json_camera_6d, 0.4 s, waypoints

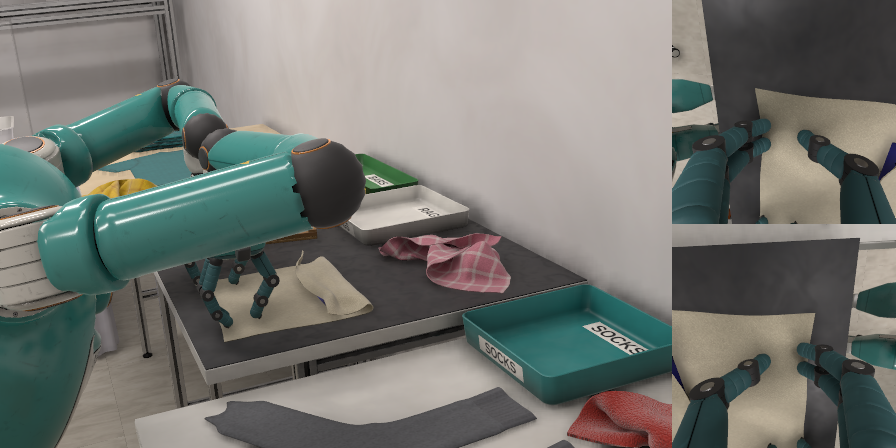R -140 128 1221, 5 95 30, -94 15 -31, 28, tips 0 -23 145, 12 22 147, -12 22 146. L -191 88 1362, 5 95 30, 94 -14 31, 28, tips 0 23 145, 12 -22 146, -12 -22 146. Base. Camera 498, -8 -95 -30
{"right": {"position": [-0.140, 0.128, 1.221], "rotation": [0.342, 0.262, -0.902, -0.938, 0.146, -0.313], "gripper": 0.028, "thumb": [0.000, -0.023, 0.145], "index": [0.012, 0.022, 0.147], "middle": [-0.012, 0.022, 0.146]}, "left": {"position": [-0.191, 0.088, 1.362], "rotation": [-0.333, -0.267, 0.904, 0.942, -0.142, 0.305], "gripper": 0.028, "thumb": [0.000, 0.023, 0.145], "index": [0.012, -0.022, 0.146], "middle": [-0.012, -0.022, 0.146]}, "base": [0.000, 0.000, 0.000]}

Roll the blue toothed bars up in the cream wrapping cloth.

{"right": {"position": [-0.139, 0.130, 1.222], "rotation": [0.342, 0.262, -0.902, -0.938, 0.146, -0.314], "gripper": 0.028, "thumb": [0.000, -0.024, 0.146], "index": [0.012, 0.022, 0.147], "middle": [-0.012, 0.022, 0.147]}, "left": {"position": [-0.189, 0.091, 1.364], "rotation": [-0.333, -0.268, 0.904, 0.942, -0.141, 0.305], "gripper": 0.029, "thumb": [0.000, 0.024, 0.145], "index": [0.012, -0.023, 0.146], "middle": [-0.012, -0.023, 0.146]}, "base": [0.000, 0.000, 0.000]}
